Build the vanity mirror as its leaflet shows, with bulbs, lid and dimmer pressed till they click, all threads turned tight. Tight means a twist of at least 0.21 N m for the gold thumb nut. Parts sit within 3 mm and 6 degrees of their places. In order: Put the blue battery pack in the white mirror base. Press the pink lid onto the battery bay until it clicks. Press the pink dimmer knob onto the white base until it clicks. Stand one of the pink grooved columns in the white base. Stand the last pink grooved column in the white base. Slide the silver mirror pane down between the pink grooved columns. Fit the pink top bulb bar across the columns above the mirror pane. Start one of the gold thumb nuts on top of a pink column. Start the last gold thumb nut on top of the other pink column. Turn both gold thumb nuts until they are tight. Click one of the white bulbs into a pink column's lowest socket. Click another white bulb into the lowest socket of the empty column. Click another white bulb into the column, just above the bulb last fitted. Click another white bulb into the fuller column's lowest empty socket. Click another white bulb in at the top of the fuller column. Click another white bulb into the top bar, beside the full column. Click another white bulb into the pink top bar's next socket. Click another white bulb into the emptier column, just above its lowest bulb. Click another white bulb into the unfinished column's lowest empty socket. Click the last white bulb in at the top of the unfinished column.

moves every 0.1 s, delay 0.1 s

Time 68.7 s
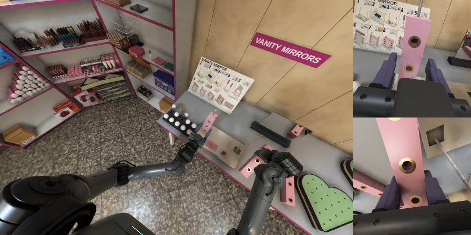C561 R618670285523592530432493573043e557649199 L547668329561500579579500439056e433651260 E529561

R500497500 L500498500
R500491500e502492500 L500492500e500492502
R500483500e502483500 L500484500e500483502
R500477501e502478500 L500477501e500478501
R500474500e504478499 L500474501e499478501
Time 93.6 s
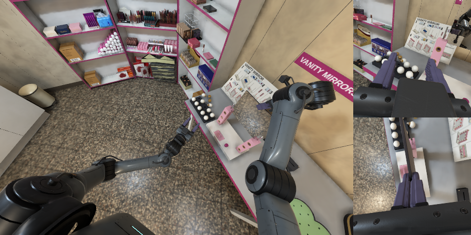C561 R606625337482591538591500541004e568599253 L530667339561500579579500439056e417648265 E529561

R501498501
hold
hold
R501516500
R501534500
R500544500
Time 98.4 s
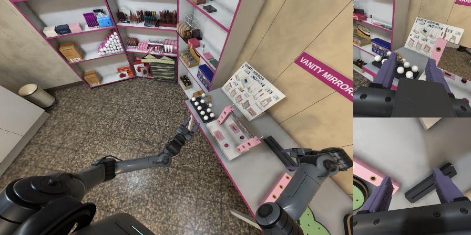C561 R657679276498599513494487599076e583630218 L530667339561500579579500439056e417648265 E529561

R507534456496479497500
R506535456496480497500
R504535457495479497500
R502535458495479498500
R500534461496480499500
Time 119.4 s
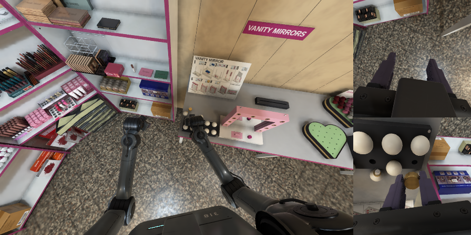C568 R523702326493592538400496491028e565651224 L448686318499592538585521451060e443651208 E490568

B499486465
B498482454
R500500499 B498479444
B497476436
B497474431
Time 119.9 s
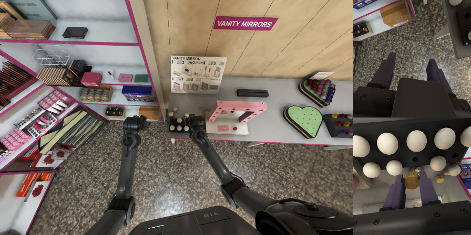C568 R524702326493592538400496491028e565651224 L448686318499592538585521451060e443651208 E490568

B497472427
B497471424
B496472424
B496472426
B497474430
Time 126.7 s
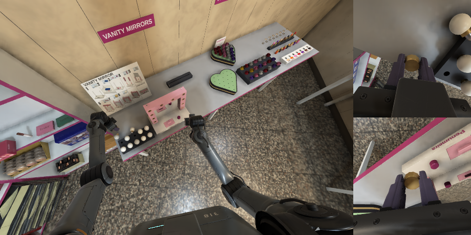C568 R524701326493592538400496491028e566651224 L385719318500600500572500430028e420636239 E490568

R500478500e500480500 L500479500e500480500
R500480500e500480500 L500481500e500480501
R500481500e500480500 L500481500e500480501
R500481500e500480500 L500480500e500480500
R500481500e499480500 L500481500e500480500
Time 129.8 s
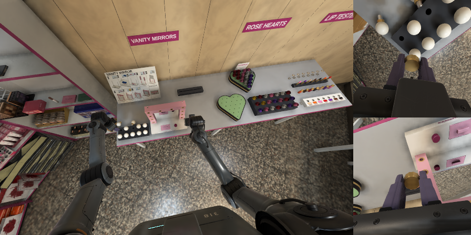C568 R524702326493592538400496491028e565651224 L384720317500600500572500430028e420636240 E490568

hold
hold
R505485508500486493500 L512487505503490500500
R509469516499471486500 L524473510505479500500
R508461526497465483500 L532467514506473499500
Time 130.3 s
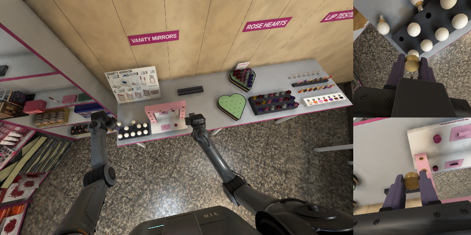C568 R526694331496593535407510464028e569651229 L392712320500600505585503447028e425639237 E490568

R498462531496464483500 L531463516507470498500
R489465535495465485500 L531463517507470497500
R484469536493465487500 L534464518506471497500
R479475537491463489500 L534465519505471496500
R476480535490461490500 L534466521505472496500
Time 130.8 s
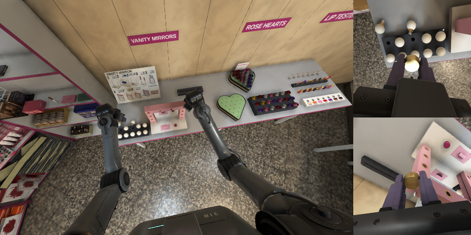C568 R520678348500597523450520415028e558643255 L408694329499599516600502496028e437643234 E490568

R476489528489460493500 L535468523504472495500
R480498520488459495500 L536470523502472495500
R487507509489461497500 L538474522500473495500
R493510502491467499500 L540478522499474495500
R497508498494481499500 L543485520495475495500
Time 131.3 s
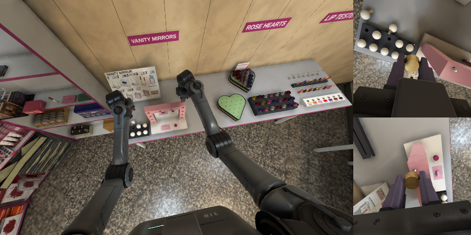C568 R511678357500600502522502402028e546628274 L428679341498598519588493547028e441638244 E490568

R499502500498493500500 L545491517491477495500
L544500511489481497500
L540507504488486498500
R500501499 L524506500492493499500
hold
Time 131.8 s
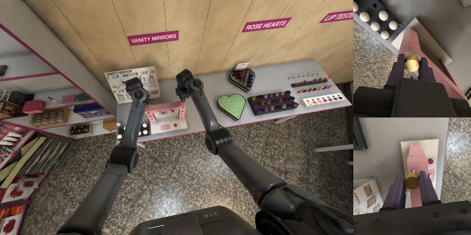C568 R511679357500600500528500404028e545627275 L449679346500600500569500572028e449625258 E490568

hold
hold
R501506500 L500506499500500500500
R502511499 L500512499
R502511498 L501511499
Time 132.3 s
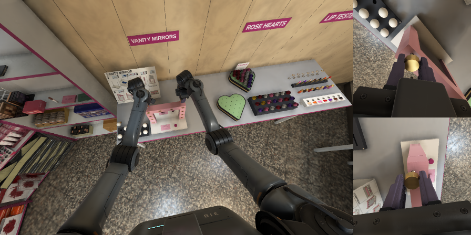C568 R511681357500600500528500404028e546627275 L449681346500600500569500572028e450626258 E490568

R500507500 L500507500
R500505500 L500505500
R500504500 L500505500
R500503500
hold
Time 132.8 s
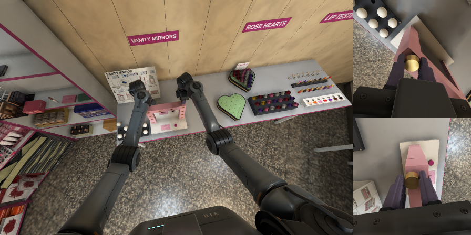C568 R511684357500600500528500404028e546627275 L449684346500600500569500572028e450626258 E490568

hold
R500502500500522500500 L500502500500524500500
R500502500500543500500 L500502500500548500500
R500502500500551500500 L500502500500557500500
R500502500500552500500 L500502500500558500500
R500502500500552500500 L500502500500558500500
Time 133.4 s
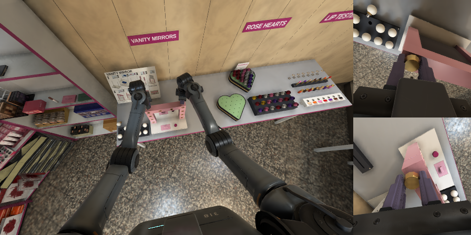C568 R511684356500600500459500409028e545629273 L449684346500600500600500502028e448628256 E490568

R500502500500552500500 L500502500500558500500
R500502500500552500500 L500502500500558500500
R500502501500552500500 L500502500500558500500
R500502501500551500500 L500502500500558500500
R500502501500552501500 L500502500500558500500
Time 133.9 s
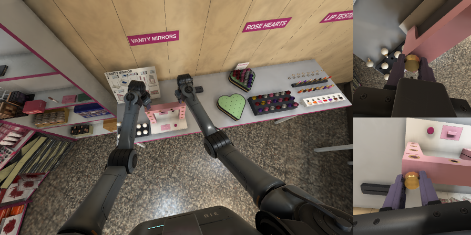C568 R511684356500600500404500473028e543628273 L449684346500600500557500418028e445628256 E490568

R500501501500552501500 L500502500500558500500
R500501501500552501500 L500502500500558500500
R500501501500552501500 L500502500500558500500e493492508
R500501501500552501500e486486507 L500502500500558500500
R500501501500552501500 L500502500500558500500
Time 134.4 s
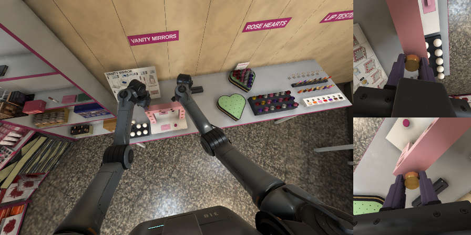C568 R511684356500600500430500572028e538623275 L449684346500600500445500417028e442623260 E490568

R500501501500552500500 L500502500500558500500
R500501501501551500500 L500502500500558500500
R500501501501551500500 L500501500500558500500e490484512
R501501501500552500500 L500501500500558500500
R501501501500552500500 L500501500500558500500
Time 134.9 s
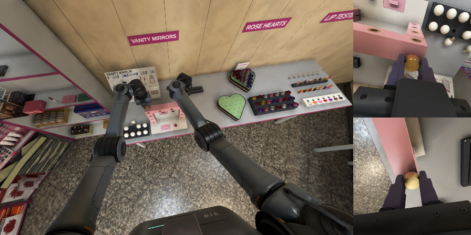C568 R511684357500600500510500600028e531614279 L449684346500600500400500500028e436614267 E490568

R500501501501552500500 L500501500500558500500
R500501500501548500511 L500501500500554500511
R500501500500530500500 L500501500500533500500
R500501500500511500500 L500501500500511500500
hold
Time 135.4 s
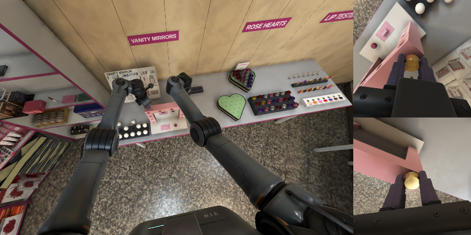C568 R511684357500600500575500566028e527609281 L449684346500600500434500575039e434607271 E490568

hold
R500501500
hold
hold
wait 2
R500500500500496500500 L500501500500496500500
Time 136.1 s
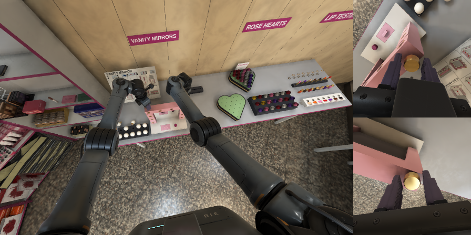C568 R511684357500600500575500566039e527609281 L449684346500600500434500575039e434607271 E490568

R500500501500476500500e507514494 L500501500500476500500e502509494
R501500500500454500500 L501500500500454500500
R501501498500444500500 L501501499500444500500
R499500501500442500500 L500500501501442500500
R500500500500442500500 L499500500500442500500e509520487
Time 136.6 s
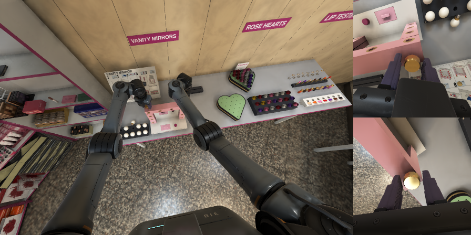C568 R511684357500600500505500600039e533617278 L449684346500600500400500504039e436614267 E490568

R501501499500442500500 L500500499500442500500
R500501500500442500500 L501500499500442501500
R500500500500442500500 L500500500500443501500
R500500500500443501500 L500500501500443500500
R500501500500443501500 L500501500500442500500
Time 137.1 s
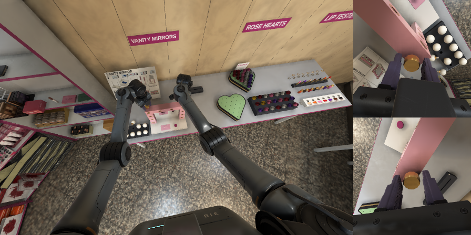C568 R511684356500600500413500549039e540625274 L449684346500600500452500412039e442624260 E490568

R500500500500442500500 L500500500500442500500
R500500500500442500500 L501500500500443500500
R500500500500443500500 L500500501500443501500
R501500500500443500500 L500500501500442501500
R500500501500442500500 L500500500500442500500
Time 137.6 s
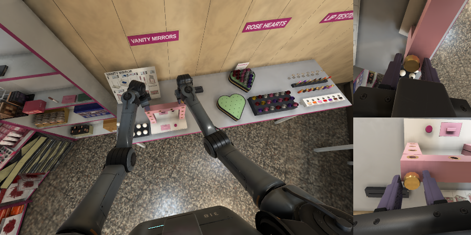C568 R511684356501600500417500444039e544629272 L449684346500600500557500418039e446628256 E490568

R500500501500442501500 L500501500500443500500
R499500500500442501500 L500500500500443501500
R500499500500443500500 L500500500500442500500
R500500500500443500500 L500500500500442500500
R500500500500442500500 L499500501500442500500
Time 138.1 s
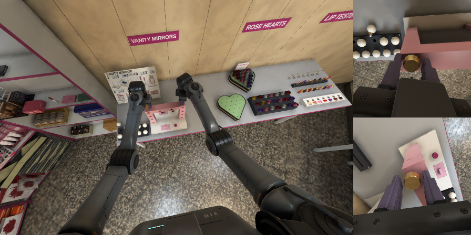C568 R511685357500600500524500403039e546627275 L449684346500600500597500525039e448628256 E490568

R500500500500442500500 L500499501500443500500
R500500500500442500500 L500500500500443500500
R499500500500443500500 L500500500500442501500
R499500500500443500500 L500500500499442500500
R500499501500442501500 L499500500500443500500e512484514
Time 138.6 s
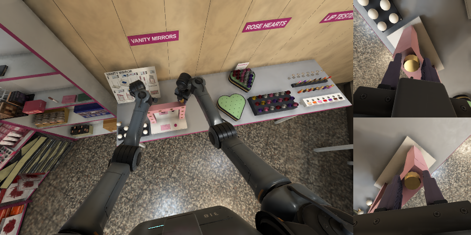C568 R511685357501600500595500468039e549620282 L449685346500600500531500595039e452624260 E490568

R500499500500446501461 L500500500500446500461
R501500500500467500500 L501500499499467500500
L500500499499489501500
R499500499
L500500500
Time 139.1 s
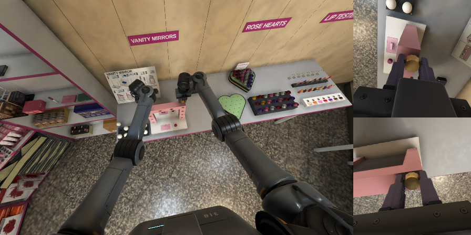C568 R511684357500600500598500519029e551615287 L449684346500600500480500598029e456618264 E490568

hold
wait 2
R500500500499525500500 L500500500500525500500
R500500500499549500500e494516486 L500500500500549500500
R500500500500557500500 L500500500500558500500
R500500500500559500500 L500500500500559500500
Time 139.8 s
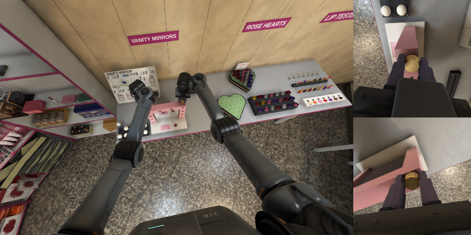C568 R511684357500600500593500462029e549620282 L449684346500600500537500593028e453623260 E490568

R500500500500559500500 L500500500500559500500
R500500500500559500500 L500500500500558500500
R500500500500559500500 L500500500500558500500
R500500500500559500500 L500500500500559500500
R500500500500558501500 L500500500500559500500
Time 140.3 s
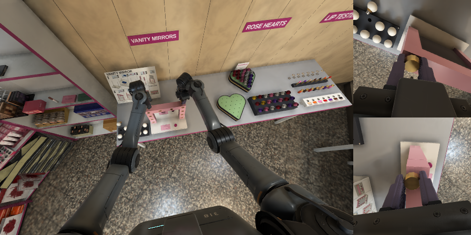C568 R511684357501600500518500402029e547627275 L449684346500600500598500519028e448628256 E490568

R500500500500558501500 L500500500500558500500
R500500500500558500500 L500500500500557500500
R500500501500558500500 L500500500500558500500
R500500501500558501500 L500500500500558500500
R500500501500558501500 L500500500500557500500
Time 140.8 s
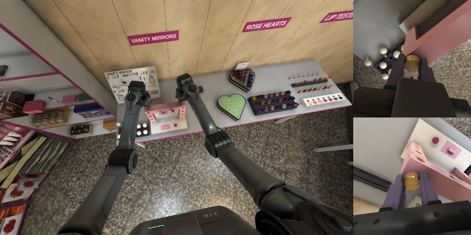C568 R511684356500600500420500440029e545629272 L449684346500600500560500420028e446628256 E490568

R500500501500558501500 L500500500500558500500
R500500501500558501500 L500500500500558500500
R500500501500557501500 L500500500500557500500
R500500501500557501500 L500500500500558500500
R500500501500558501500 L500500500500558500500
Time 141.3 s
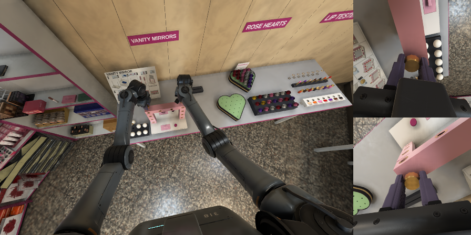C568 R511684356500600500411500545029e541626274 L449684346500600500456500410028e442623260 E490568

R500500501500558501500 L500500500500558501500
R501500501500558500500 L500500500500558500500
R501500501500558500500 L500500500500558500500
R501500501501558500500 L500500500500557500500e492484510
R501500501500558500500 L500500500500557500500
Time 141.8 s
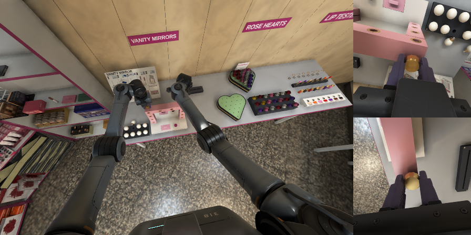C568 R511684356500600500501500600029e533618278 L449685346500600500400500500028e436614267 E490568

R501500501500558500500 L500500500500558500500
R501500500500553500510 L500500500500554500511
R501500500500533500500 L500500500500533500500
L500500500500511500500
R501500500500501500500
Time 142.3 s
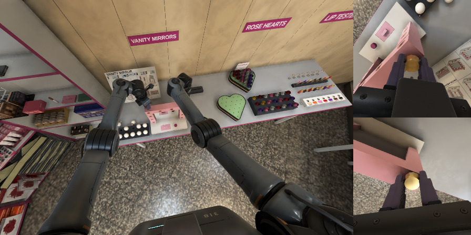C568 R511685357500600500576500565036e529611280 L449685346500600500434500575028e434608271 E490568

L500500500500500500500
hold
hold
hold
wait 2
R500500500500496500500 L500500500500496500500
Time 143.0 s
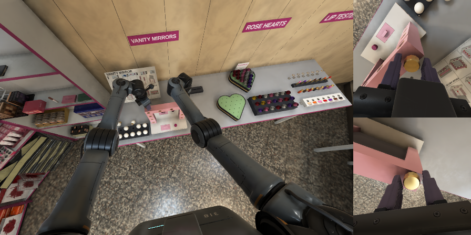C568 R511684357500600500575500566039e529611280 L449685346500600500434500575039e434608271 E490568

R500500500500476500500 L500500500500478500500
R500500500500454500500 L501500500500458500500e503513493
R500501500500444500500 L501500500500449500500
R500500500500442500500 L500500500500447500500
R499500500500442500500 L500499501500447500500
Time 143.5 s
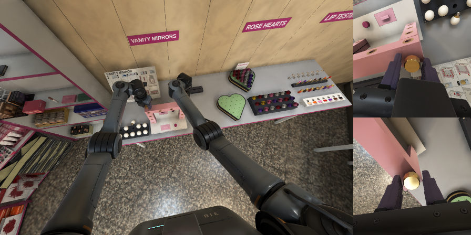C568 R511684357500600500505500600039e532617278 L449684346500600500401500511039e436613268 E490568

R500500500500442500500 L500501500500447500500e509519487
R500500499500442501500 L500501499500448501500
R501500500500442501500 L500500499500448501500
R500500500501443500500 L500500500500448500500
R500500500501443500500 L501500500500448500500
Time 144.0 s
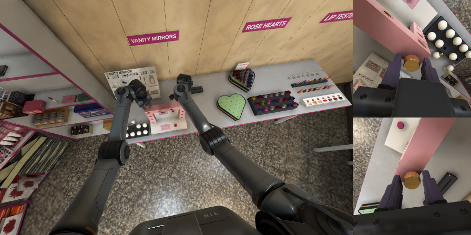C568 R511684357500600500413500549039e540625274 L449685346500600500437500422039e441622261 E490568

R500501500500442500500 L500500500500448501500
R500500500500442500500 L500500501500447501500
R500499500500443500500 L500500501500447500500
R501501500500443500500 L500500500501448500500
R500500501500443501500 L500500500500448501500
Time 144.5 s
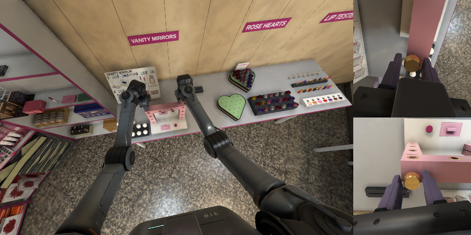C568 R511685357500600500417501444039e545629272 L449685346500600500533500406039e445627257 E490568

R499500500500442500500 L500500500500448500500
R500499501500442500500 L500500501500448500500
R500500500500442500500 L500501500500448500500
R500500500500442500500 L500499501500448501500
R500500500500443500500 L500500500500448500500
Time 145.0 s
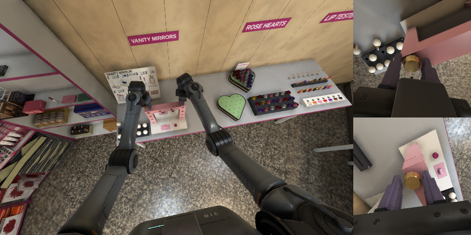C568 R511685357500600500514500401039e547627275 L449685346500600500597500477039e447629255 E490568

R500500501500443500500 L500500500500448500500
R500500500500442500500 L500500500500448500500
R499500500500442500500 L500500500500447500500
R499500500500443500500 L499500500500448500500
R500499500500443500500 L500500500500448501500
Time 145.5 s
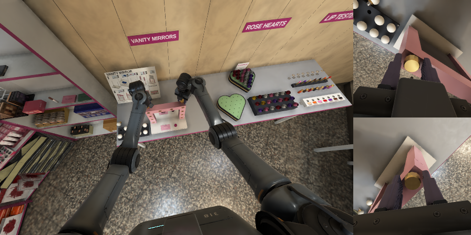C568 R511685357500600501595500468039e549620282 L449685346501600500571499570039e450627257 E490568

R500499500500446500461 L500500500499451500461
R500500500499467500500 L500500500499470500500
R500500500499489500500 L500500500500490500500
hold
hold
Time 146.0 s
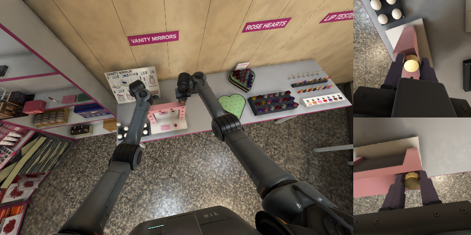C568 R511685357500600500598500519029e550614287 L449685346500600500532500595029e452624260 E490568

L500500500
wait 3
R500500499
hold
R500500498
hold
hold
R500500498500524500500e497512491 L500500500500522500500
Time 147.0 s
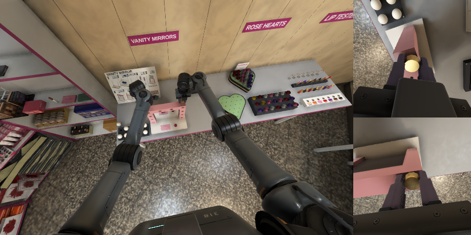C568 R511685357500600500598500519029e551615287 L449685346500600500532500595028e452624260 E490568

R500500499500549500500 L500500500500545500500
R500500499499558501500 L500500500500553500500
R500500499499559501500 L500500500500553500500
R499500499500559501500 L500500500500553500500
R499500499500559501500 L500500500501553500500
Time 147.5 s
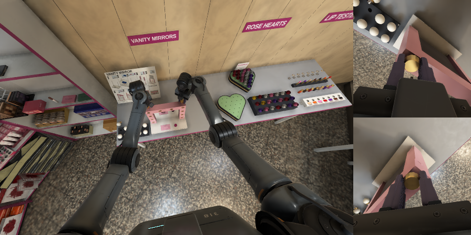C568 R511684357501600500567500426029e548623279 L449685346500600500595500530028e448628256 E490568

R499500499500559501500 L500500500501552500500
R499500499500559501500 L500500500500552500500
R499500499500559501500 L500500500500553500500
R499500499500559501500 L500500500500553500500
R499500500500559500500 L500500500500552500500
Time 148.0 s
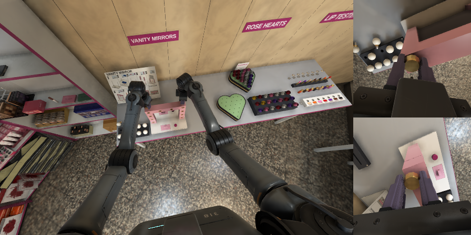C568 R511684356500600500475500403029e546628273 L449685346500600500582500443028e446628256 E490568

R499500500500559500500 L500500500500552500500
R499500500500559501500 L500500500500552500500
R499500500500559501500 L500500500500552500500
R499500500500559501500 L500500500500553500500e495494505
R500500501500560500500 L500500500500553500500
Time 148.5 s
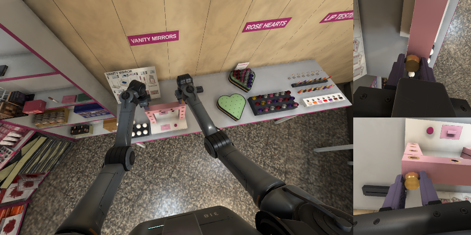C568 R511684356500600500402500479029e544628272 L449685346500600500497500400028e443626258 E490568

R500500501500560500500 L500500500500552500500
R500500501500559500500 L500500500500552500500
R500500501500559500500 L500500500500553500500
R500500501500559500500e485486507 L500500500500553500500
R501501501500559500500 L500500500500552500500
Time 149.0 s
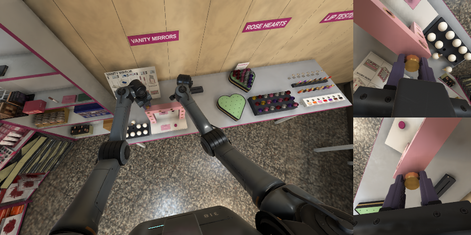C568 R511685356500600500438500578029e538623275 L449685346500600500414500450028e438618264 E490568

R501501500500559500500 L500500500500552500500
R501501500500559500500 L500500500500552500500
R501501500500559500500 L500500500500553500500e494487508
R501501500500559500500 L500500500500552500500
R501501499500555500510 L500500500500549500511
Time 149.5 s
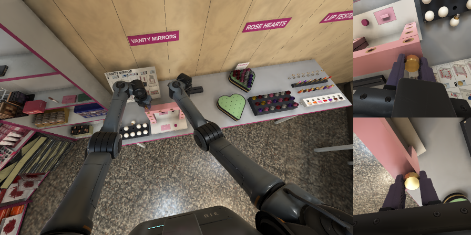C568 R511684357500600500543500590029e530613279 L449685346500600500411500546028e435610270 E490568

R501501499500533500500 L500500500500530500500
R501501499500511500500 L500500500500510500500
hold
hold
hold
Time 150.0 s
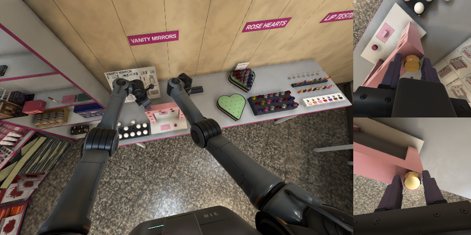C568 R511685356500600500576500566039e528611280 L449685346500600500434500575039e434607271 E490568

hold
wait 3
R500499500500496500500 L500500500500496500500
R500499500500476500500 L500500500500476500500
R500500500500455500500 L500500500500454500500e503513492
R500501499500445500500 L501500499500445500500
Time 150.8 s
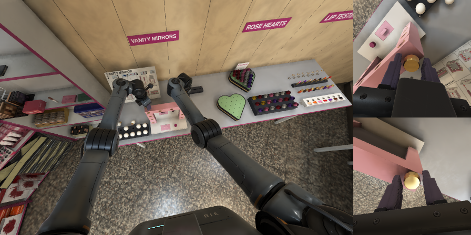C568 R511684357500600500557500582039e530613279 L449685346500600500417500556039e435610270 E490568

R500500500500443500500e513519492 L501501499500443500500
R500500500500443500500 L500500501500443500500
R500501500500443500500 L500500500500443500500
R500500500500443500500 L500500500501443501500
R500500500500443500500 L500501500500443501500
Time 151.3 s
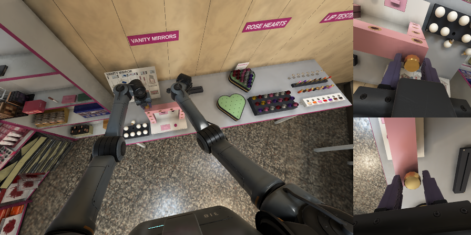C568 R511685357500600500453500588039e537623275 L449685346500600500412500453039e439619263 E490568

R500500500500443501500 L500500500500443500500
R500500500500443501500 L500499501500443500500
R501500500500444500500 L500500500500443500500
R500500500500444500500 L500500500500444500500
R499500500500443501500 L500501500500444501500
